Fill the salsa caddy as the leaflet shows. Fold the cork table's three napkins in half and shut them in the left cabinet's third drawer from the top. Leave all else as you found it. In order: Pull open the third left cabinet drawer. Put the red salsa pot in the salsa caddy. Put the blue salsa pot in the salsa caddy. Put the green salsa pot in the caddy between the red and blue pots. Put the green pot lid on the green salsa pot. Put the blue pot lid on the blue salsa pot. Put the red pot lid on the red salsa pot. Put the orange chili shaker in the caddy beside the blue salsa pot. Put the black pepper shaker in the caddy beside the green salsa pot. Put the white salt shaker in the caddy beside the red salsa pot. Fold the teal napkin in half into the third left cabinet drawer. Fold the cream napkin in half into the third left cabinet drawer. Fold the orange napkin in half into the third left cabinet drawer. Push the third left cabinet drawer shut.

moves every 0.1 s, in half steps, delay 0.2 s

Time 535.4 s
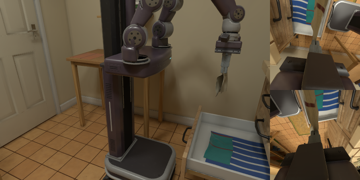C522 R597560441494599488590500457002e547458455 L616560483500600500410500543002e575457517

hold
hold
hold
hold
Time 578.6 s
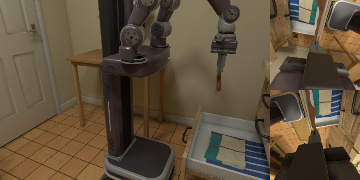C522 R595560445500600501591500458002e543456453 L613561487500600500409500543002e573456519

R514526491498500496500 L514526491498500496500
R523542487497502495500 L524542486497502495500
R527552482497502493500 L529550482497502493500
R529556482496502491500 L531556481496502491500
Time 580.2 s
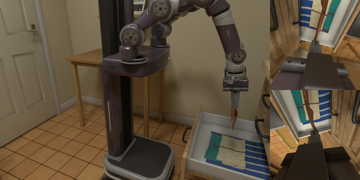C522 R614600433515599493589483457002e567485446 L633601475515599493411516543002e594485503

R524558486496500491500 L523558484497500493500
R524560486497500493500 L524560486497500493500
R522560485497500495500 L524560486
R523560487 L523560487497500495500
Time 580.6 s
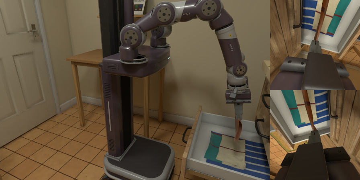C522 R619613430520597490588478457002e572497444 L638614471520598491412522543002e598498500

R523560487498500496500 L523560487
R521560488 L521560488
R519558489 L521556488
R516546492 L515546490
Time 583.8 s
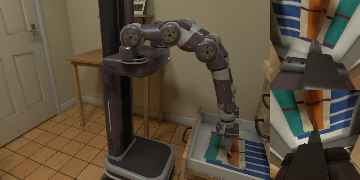C522 R614655432517598492588481457002e575536443 L633656473517598492411518542002e600537497

R477520511502500504500 L477522511503502505500
R478520510503500505500 L476520510
R477520511503500505500 L476520510502500504500
R477520511503500505500 L477520511503500505500
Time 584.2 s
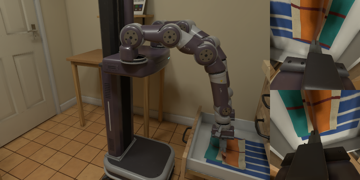C522 R610660434514599494589484457002e574539444 L629661475513599493411515543002e599540497

R475520512503500505500 L477520511503500505500
R475518512503500505500 L475518512503500505500
R473514513503500505500 L475514512503500505500
R477510511503500505500 L478510510503500505500
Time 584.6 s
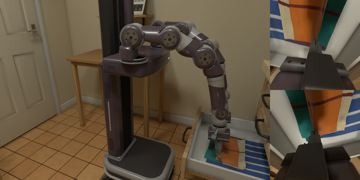C522 R605665436510599496589489456002e573543445 L624666477510599495411511543002e598544497

R484506508 L486506507502500504500
L493500503
L496498502
hold
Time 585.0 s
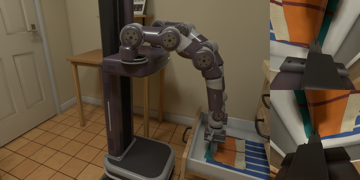C522 R601668438507600497590493456002e573545445 L620668479506600497410507543002e597545497

hold
R495500503501500502500 L495502503501500502500
R488504503 L489506505
R487506504499500503500 L488508508501500502500
R487506504499502503520 L488508508501500502520
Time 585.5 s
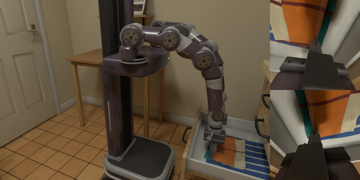C522 R600668438506600498590493456002e573545445 L619669480506600497410506544002e597546497

R491502504502502504500 L492504506501500502500
R493500503 L493500503
R495498503501500502500 L495498503501500502500
R495498503 L495498503502500504500
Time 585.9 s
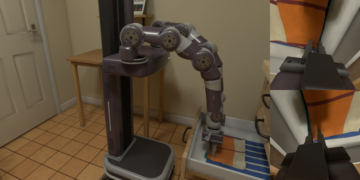C522 R598669439504600498589495455022e573546446 L617670481504600498410505544022e597547498

R491494504501500502500 L489494505
R486490507 L486490507501500502500
R482488509501500502500 L484488508
R484486508502500504500 L484486508501500502500
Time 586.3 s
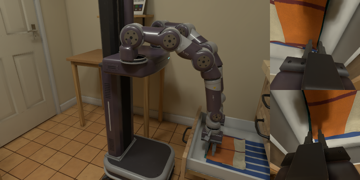C522 R597669440503600499589497455022e573545446 L616670481503600499410503544022e597546497

R489474505 L487474506502500504500
R496456502502500504500 L495456503502500504500
R493442495 L500442509502500504500
R492432488 L505432515
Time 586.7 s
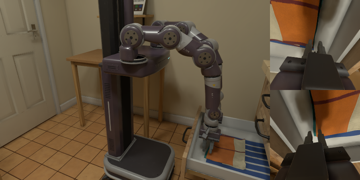C522 R594666441501600499590499455022e574541446 L613667483501600499410501544022e597542497

R491428486 L508428516
R492428484 L506428517
R492428484 L506428517
R492428484 L506428517
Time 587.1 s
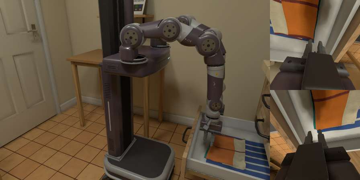C522 R593652439500600500590500456022e575527444 L614653485500600500410500544022e600528497

R490428485 L508428516
R491434486 L507434514
R494458492 L503458510
L500484504
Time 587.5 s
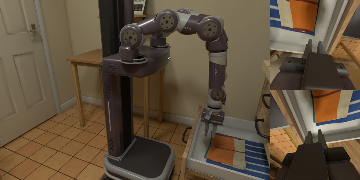C522 R591637436500600500590500455022e573512441 L616638489500600500410500544022e601513500

R500498500
hold
hold
hold
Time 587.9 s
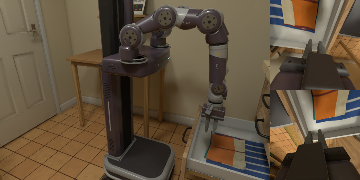C522 R590632435500600500589500455022e572507440 L616633490500600500410500544022e601508501

L486498511497504495497
L472498525494510492493
L460498537492514488500
L451500546490516485496
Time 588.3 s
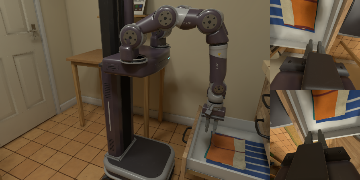C522 R590632435500600500590500455022e572507440 L614633491502600499411502546015e601508501

L446500549489518483500
L446500549489520483500
L446502549489520483500
L446506549490518485495
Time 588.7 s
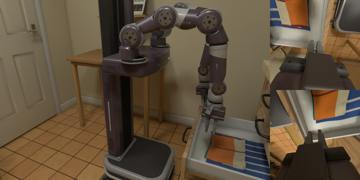C522 R590632435500600500590500455022e572507440 L604633501512599491418515556011e599506504

L446514549489516487500
L448524545489516487495e519564535
L463538534489516487500
L478552519490512489500
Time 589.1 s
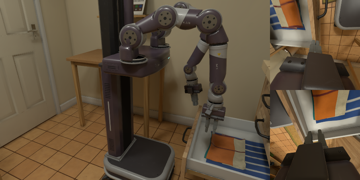C522 R590632435500600500590500455022e572507440 L593635511520596481428528564000e599512510

L491564509492506493500
L496570502496502495500
L500558500498500496500
L500540500
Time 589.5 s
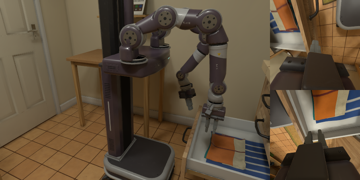C522 R590632435500600500590500455022e572507440 L589647514525593474435536567000e602529517

L500518500499500498500
hold
hold
L498498501
